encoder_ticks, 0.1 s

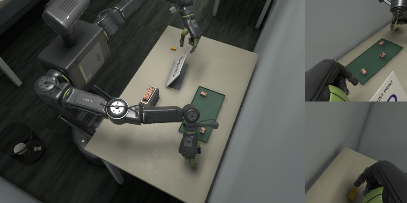R joints 86 -5 -84 25 -139 90 -57, 710 -142 52, 35 2 -93, 6 -100 0, 29, tips 15 16 125, 15 77 125, 6 44 74, -10 40 66, -22 39 60. L joints 124 75 -104 103 112 -66 16, 459 300 212, -11 -32 -94, -95 31 0, 29, tips 15 -16 124, 15 -78 126, 6 -43 74, -10 -40 66, -22 -39 60. Torso joints 278. Base. Camera 715 -511 1079, -26 45 -85, 89 46 -3
3028,1993,1095,2330,464,3068,1404,29,15,16,125,15,77,125,6,44,74,-10,40,66,-22,39,60,3456,2902,862,3214,3325,1295,2231,29,15,-16,124,15,-78,126,6,-43,74,-10,-40,66,-22,-39,60,278,0,0,2048

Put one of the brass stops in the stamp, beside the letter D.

3027,2004,1095,2353,465,3077,1410,29,15,16,125,15,77,125,6,44,74,-10,40,66,-21,39,59,3456,2899,862,3216,3324,1296,2235,29,15,-16,124,15,-78,125,6,-43,73,-10,-40,66,-21,-39,60,278,0,0,2048
